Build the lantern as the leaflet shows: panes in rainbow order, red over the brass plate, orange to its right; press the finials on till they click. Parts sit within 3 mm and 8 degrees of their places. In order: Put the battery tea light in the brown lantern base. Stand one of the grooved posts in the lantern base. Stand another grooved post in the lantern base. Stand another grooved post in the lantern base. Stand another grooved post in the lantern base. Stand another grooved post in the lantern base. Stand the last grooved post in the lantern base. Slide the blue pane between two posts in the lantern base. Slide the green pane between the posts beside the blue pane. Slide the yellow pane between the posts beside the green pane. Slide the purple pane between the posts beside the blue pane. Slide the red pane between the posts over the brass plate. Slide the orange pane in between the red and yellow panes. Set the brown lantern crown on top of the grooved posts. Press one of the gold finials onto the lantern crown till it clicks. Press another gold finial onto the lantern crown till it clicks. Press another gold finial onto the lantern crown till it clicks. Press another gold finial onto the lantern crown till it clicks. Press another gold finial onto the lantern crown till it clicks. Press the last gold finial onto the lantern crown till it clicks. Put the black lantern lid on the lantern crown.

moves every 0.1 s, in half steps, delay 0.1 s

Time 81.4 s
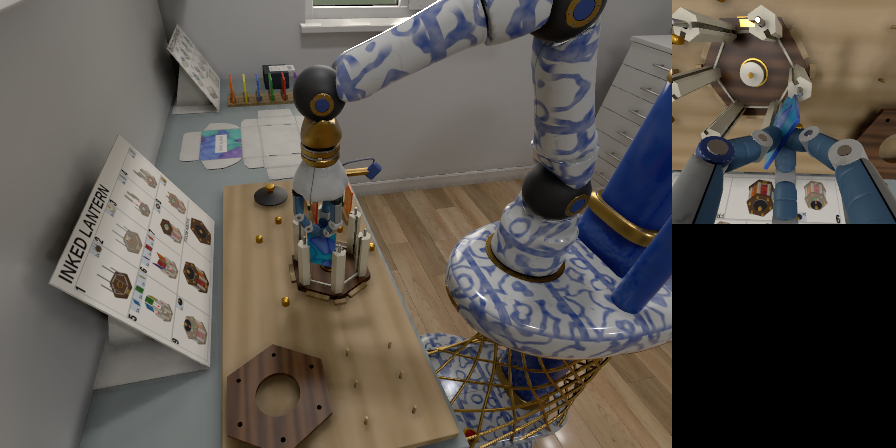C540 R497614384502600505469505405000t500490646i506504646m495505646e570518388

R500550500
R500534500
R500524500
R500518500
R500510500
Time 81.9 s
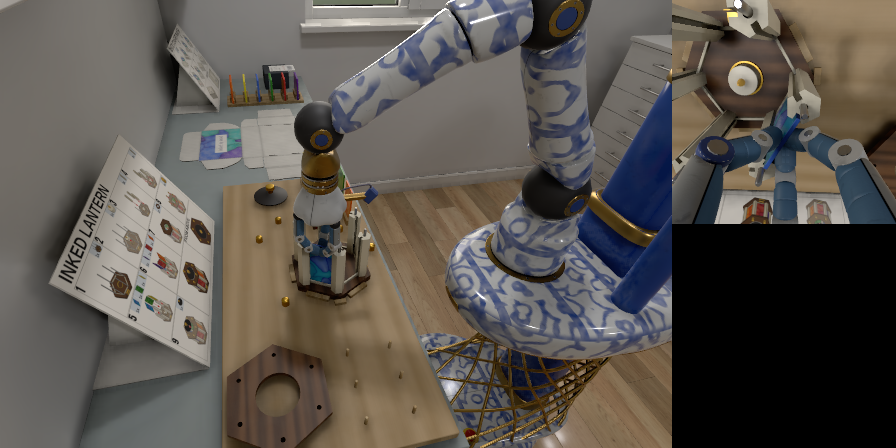C540 R497624384501600505469505405000t500490647i506504646m495505646e566520387

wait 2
R500502500t500513493i486491490m514491490
R500504500t500504498i495497497m505497497
Rt500499500i501500500m499500500
Rt500499500i501500500m499500500
Rt500498500i501501500m499501500
Ri502501500m498501500
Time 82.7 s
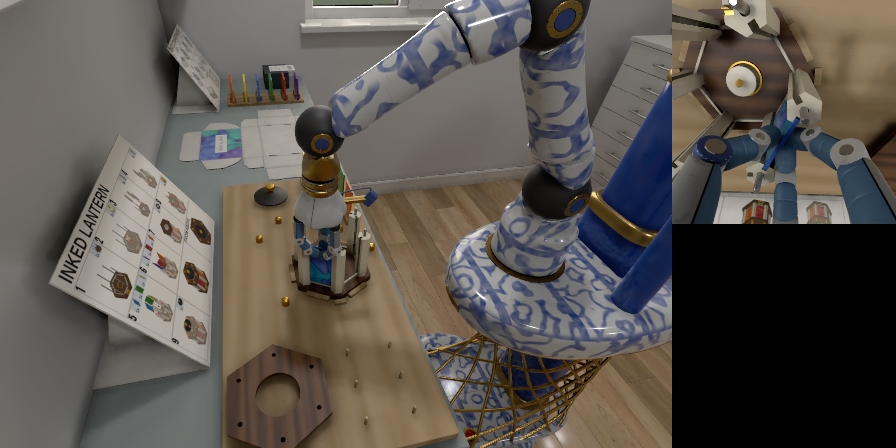C540 R497625384501600505469505405004t500488647i508506647m493506646e566520387

Rt500496499i503502499m497502499
Rm497501500
Rt500499500i503501500m497501500
R500494500i503501501m497501501
R500478500i502500501
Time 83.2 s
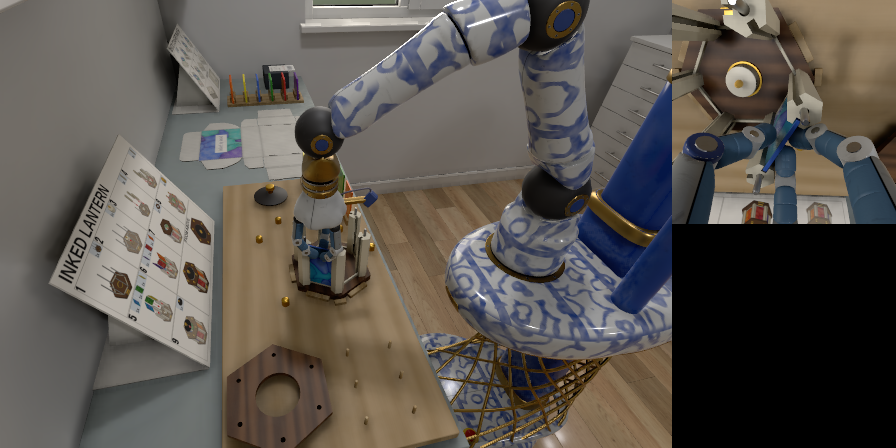C540 R497625384501600505469505405011t500484646i511507646m490507646e566520387

R501458502m498500500
R502442508500502500500i501500500
R503440516500506500500t500497500i503502500m496501500
R505458540500516500500t500494500i506503500m494503500
R507482563498524501500
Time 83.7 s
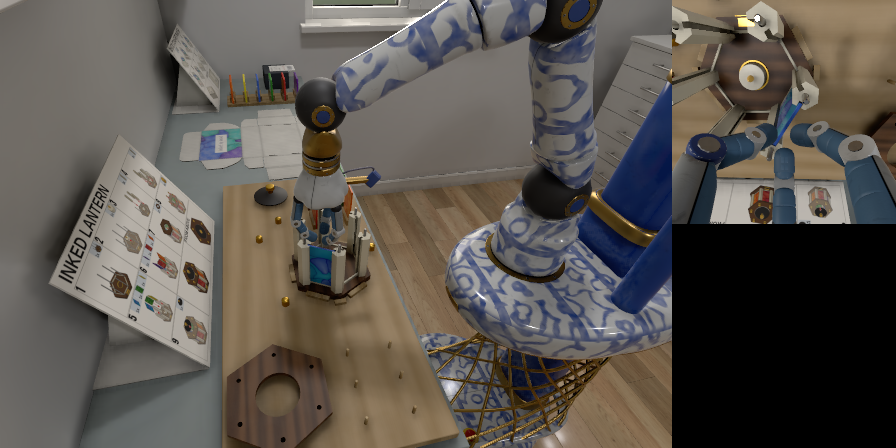C540 R498612387501600505465505406016t500483647i514508646m486508646e572517390

R511496590498532501500
R513502609500538500500
R515506619500542500500
R516506620498544501500
R516506620498544501500
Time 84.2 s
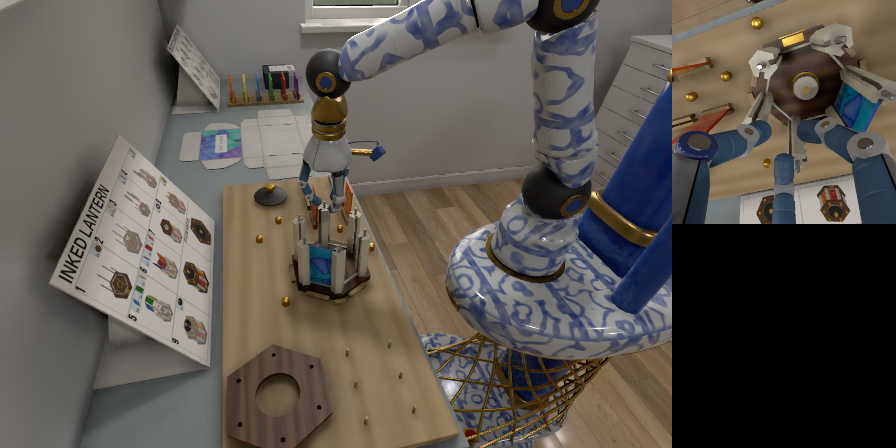C540 R501612414502600503436503423026t500479647i518510647m482511646e572517397

R517504622500544500500
R517506622500544500500
R516506620500544500500
R515506617500544500500
R514506610500540500500
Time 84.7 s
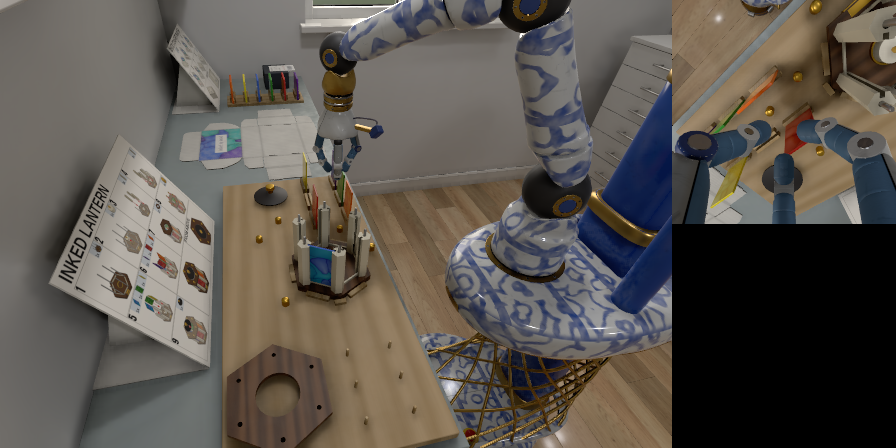C540 R506614446502600500410502456026t500479647i518510647m482511646e566520406

R512508593503532501500
R509514571503526501500e473518522
R505522540501516502500
R502528519500506500500
R501518506502502499500
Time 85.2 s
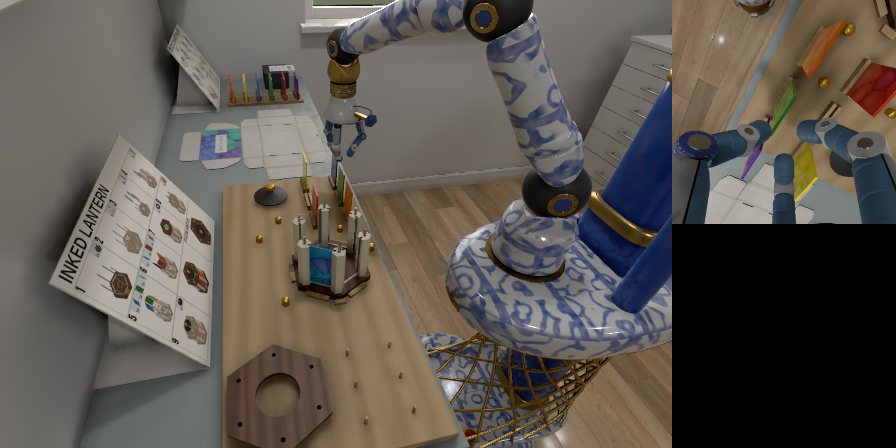C540 R508618465502600499402502479026t500479647i518510647m482511646e559525412

R500506500
hold
hold
R499512498
R497524495500498500500
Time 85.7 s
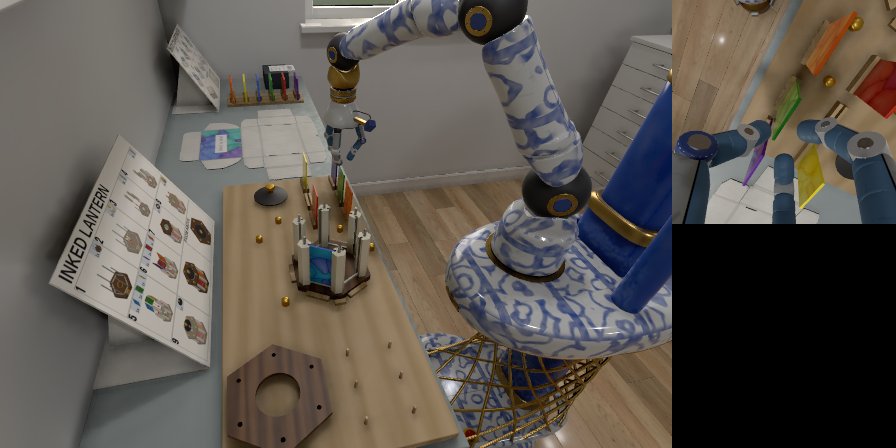C540 R508620466502600500402502480026t500479647i518510647m482511646e559525412

R497530495
R500532496t500503500i498499500m502499500
R501530497t500505500i496498500m504498500
R500524500t500505500i496498500
R500514500t500505500i496497500m504498500
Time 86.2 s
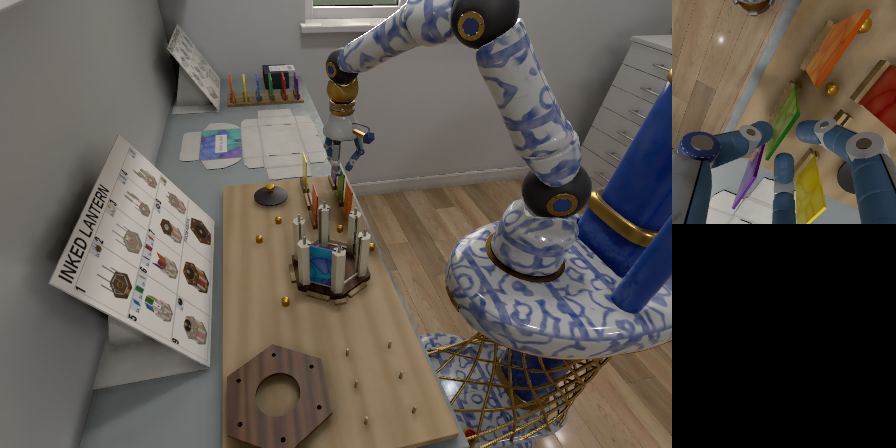C540 R508628465503600500402503479020t500483647i516509647m484509646e556527413

Rt500505500i496497500m504498500
Rt500505500i495497500m504498500
Rt500505500i495498500m504497500
Rt500505500i497499500m504497500
Rt500500499i500500499m504497500
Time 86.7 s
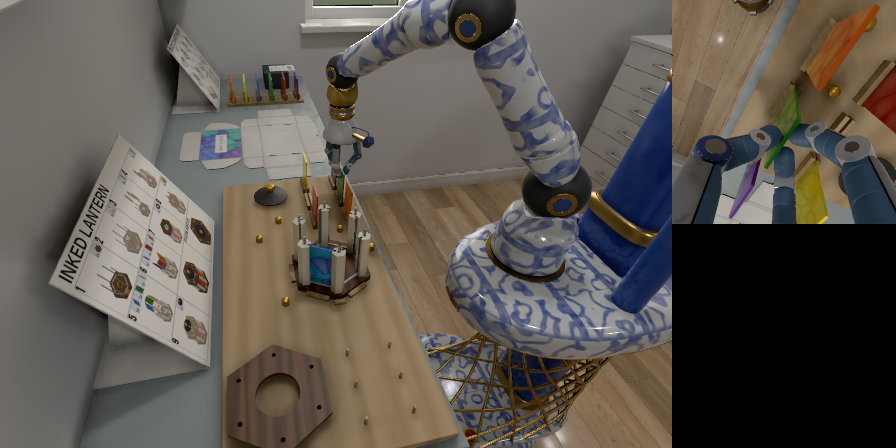C540 R508629465502600500402502479008t500489647i510507647m489507647e556527413

Rt500499499m505497499
Rt500502499i499498499m502498499
Rt500510496i491494495m507495495
Rt500516493i484490491m513491491
R500496500t500519490i481488487m518488487
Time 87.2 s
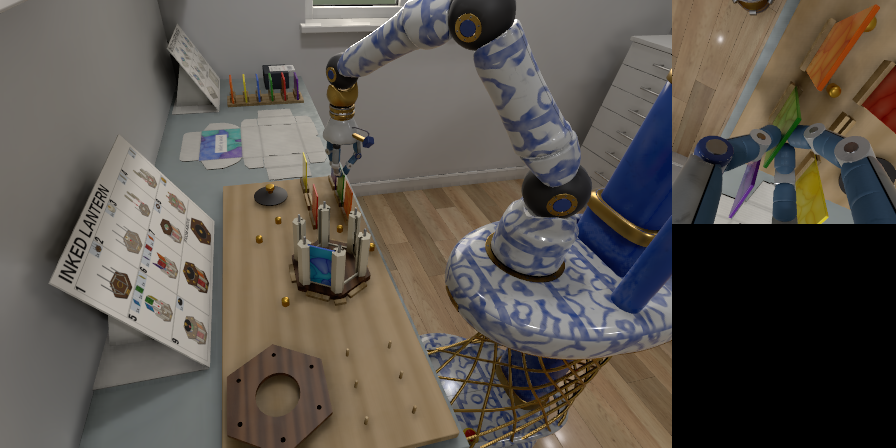C540 R508629465502600500402502479003t500490647i507506645m493506646e556527413

R500480500i484488489
R500462500i486488489m516487487
R500440500t500516490
R499422498i486487489m515487488
R499416494
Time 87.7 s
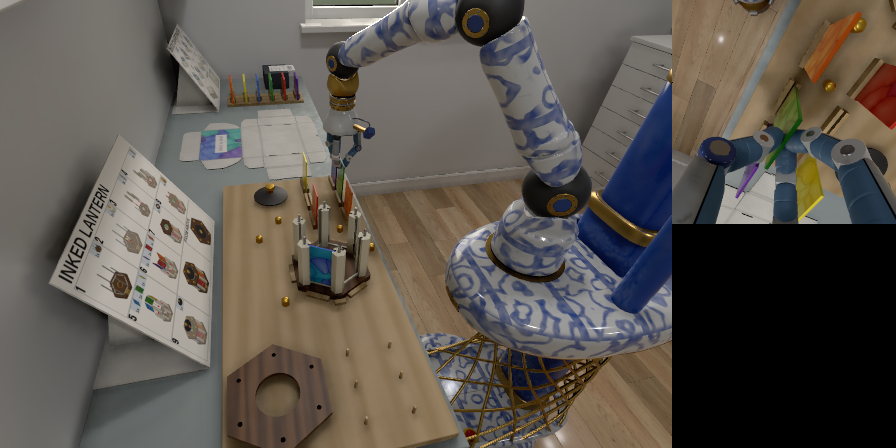C540 R508619465502600500402502479000t500491647i506505645m494505645e560524411

R498418486
R491424471
R484430452500500500500
R480444428502500499500
R472456407504500498500i487487489m514486488
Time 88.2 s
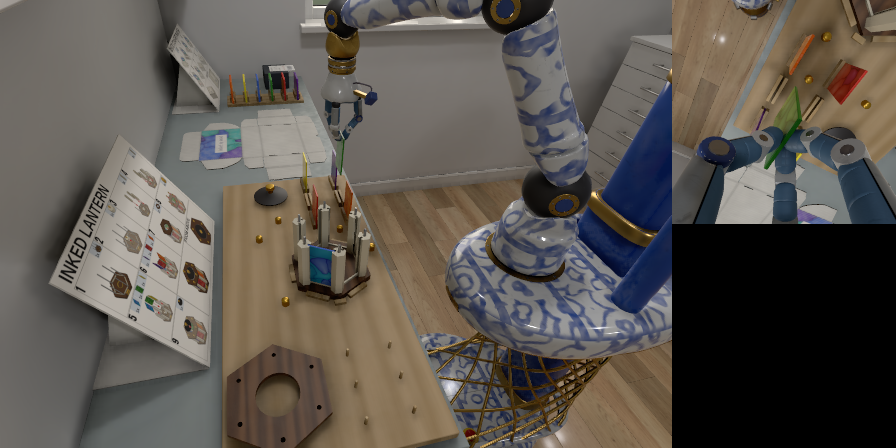C540 R506598456502600501402502479000t500491646i506505645m494505645e568519406

R468470393504500498500
R466480388503500501500
R467486387503500501500
R467486387502498499500i488486490m514486489
R465484386502498499500
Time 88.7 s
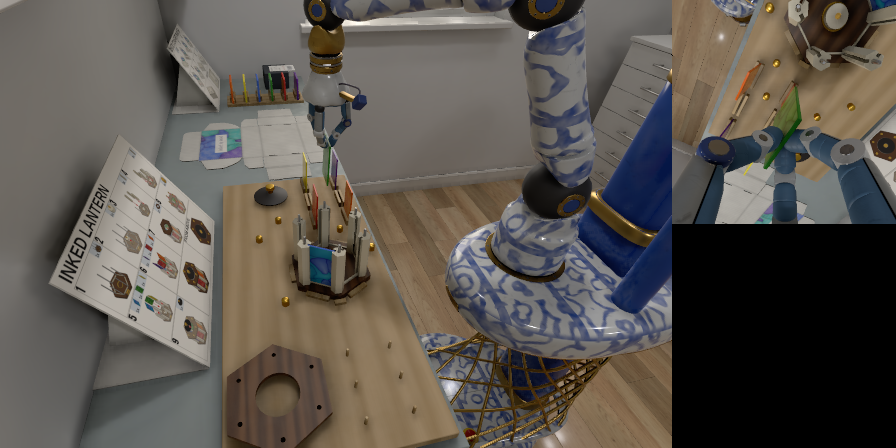C540 R497592427502600505402503479000t500491647i506505645m494505645e571517396

R466486388504500500500
R471486394
R472490403503500501500e483512464
R477504427i484490488m517489487
R484518450
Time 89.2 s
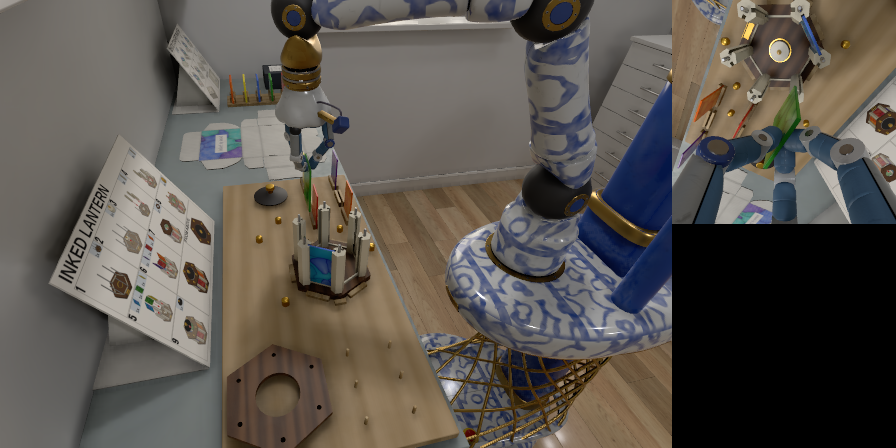C540 R488588399502600509402504478000t500490647i506504645m494504646e567520387

R493528475
R498532492
R499522498
R500508500
hold
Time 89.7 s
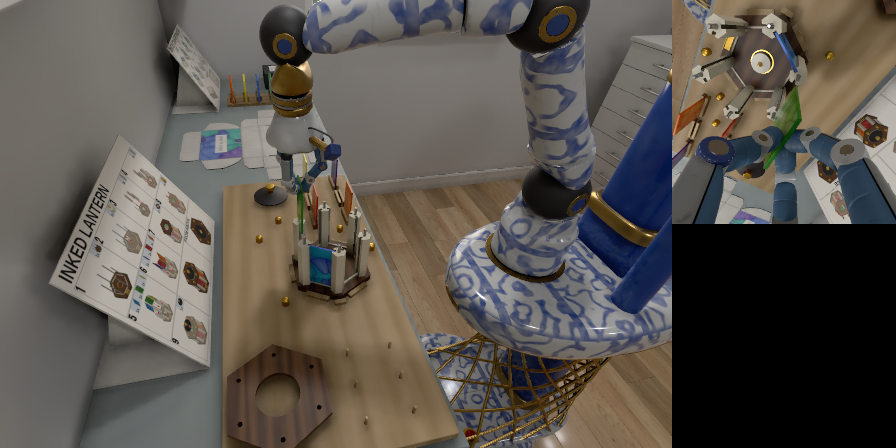C540 R487595394502600509402504478000t500491646i505505645m494505645e565521386

hold
hold
R499504503501500497500
R500508504500500496500
R499510503498500496500
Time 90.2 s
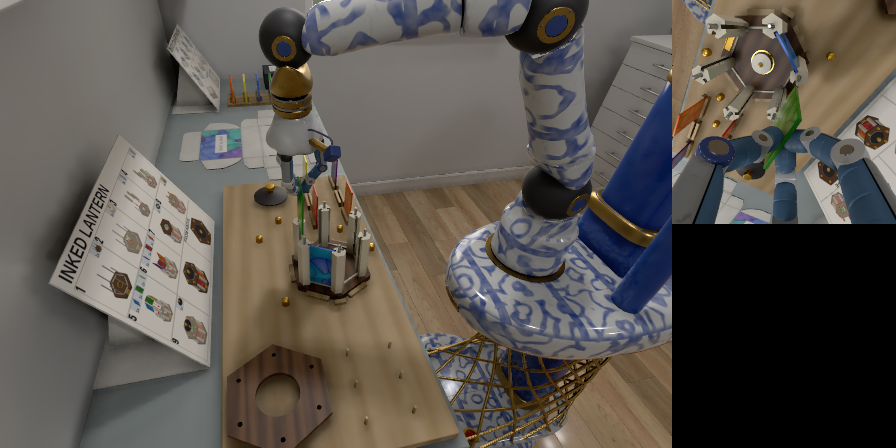C540 R487596395504600509403506478000t500491646i505505645m494505645e564521386

R501510502
R500510500
R500510500
R500510500
R501508497
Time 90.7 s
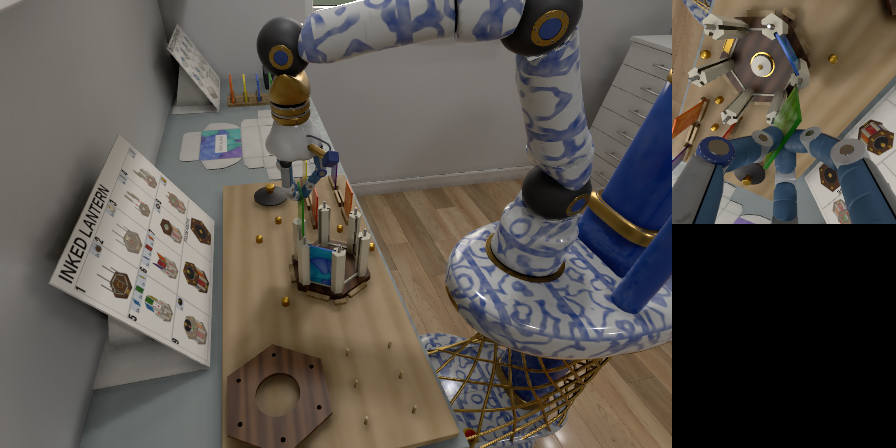C540 R487599395504600508403506478000t500491646i505505645m494505645e564522386

R499506498
R501506502497500499500
R500508504495500498500
R498508505495500498500
R499506503
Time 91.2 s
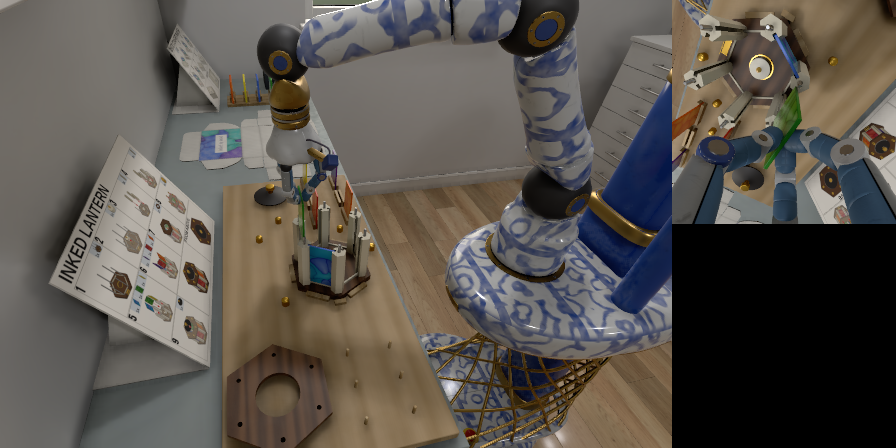C540 R487601395506600506403507478000t500491646i505505645m494505645e562522387

R500502500498500501500
hold
hold
R500512504497500499500
R499528507495500498500
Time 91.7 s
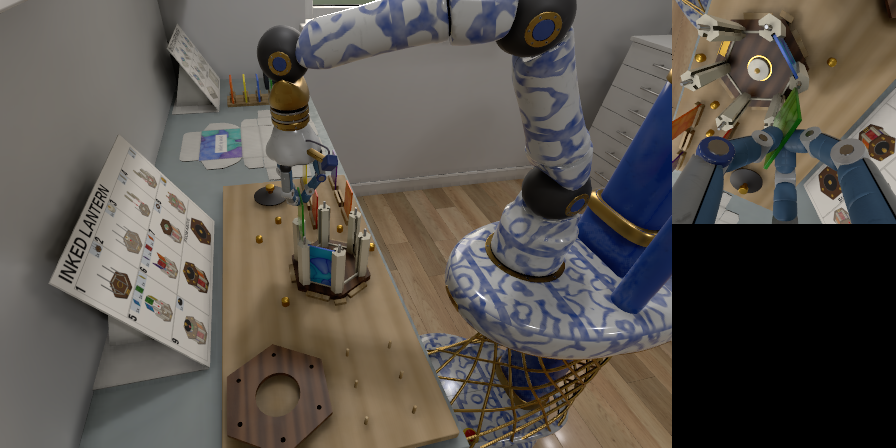C540 R487602396506600504403506478000t500491646i505505645m494505645e562522387

R499546507495500498500
R499560503
R500564500
R500562500
R501550502
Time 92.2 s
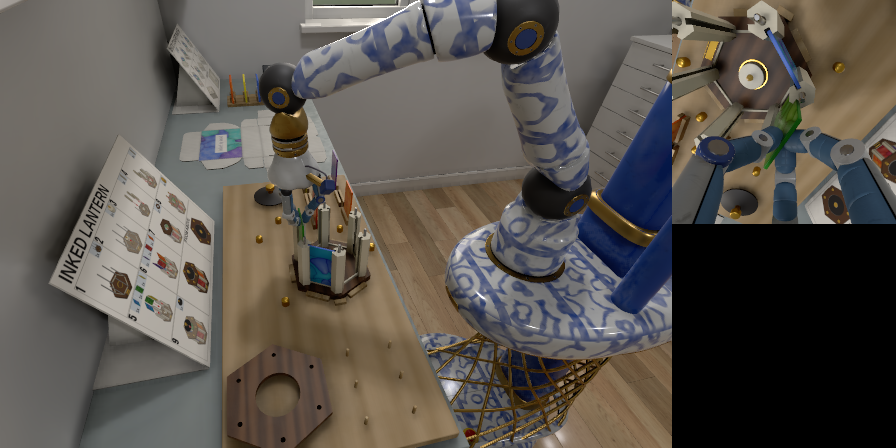C540 R487618396507600502403507478000t500491646i505505645m494505645e557525387

R500534500
R500524500
R500520500
hold
R502502499
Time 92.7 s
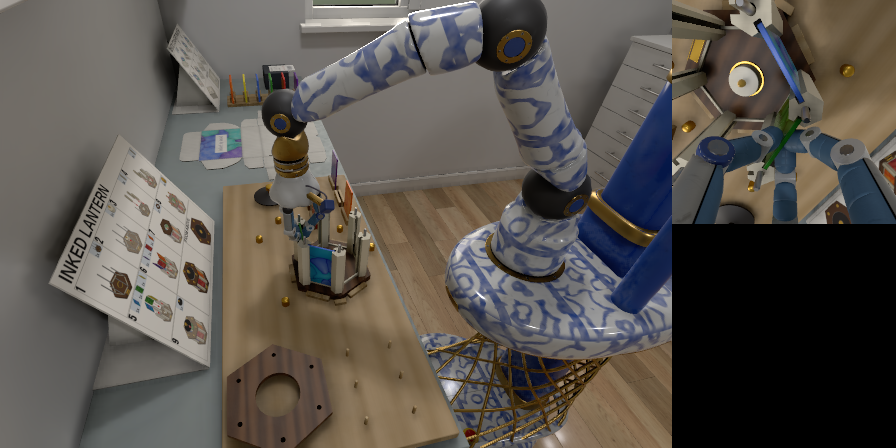C540 R487624396507600502403507478000t500491646i505505645m494505645e555527386

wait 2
R498502501t500513494i488492492m513491491
R498504501t500504498i496497497m505497497
Rt500499500i501500500m499500500
Rt500499500i501501500m499501500
Rt500499500i501501500m498501500
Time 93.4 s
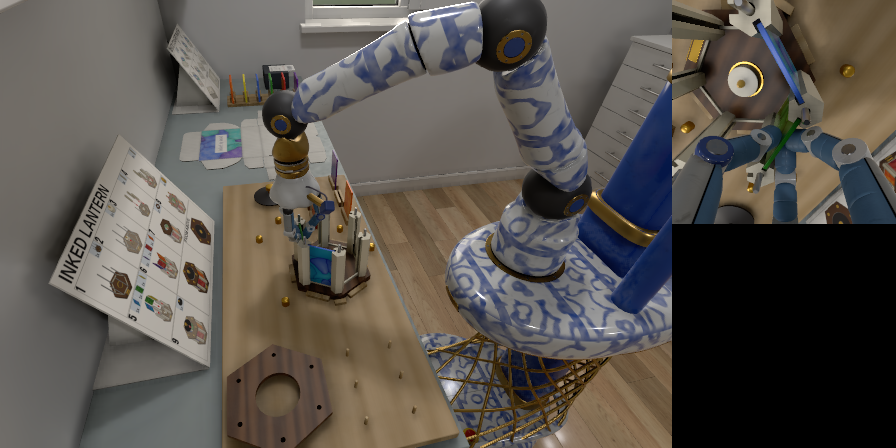C540 R487625396506600502403507478004t500488647i507506645m493506646e555527386

Rt500498500i502501500m498501500
Rt500497499m498501500
Rm498501500
Ri502500500m497501500
R500498500i503500501
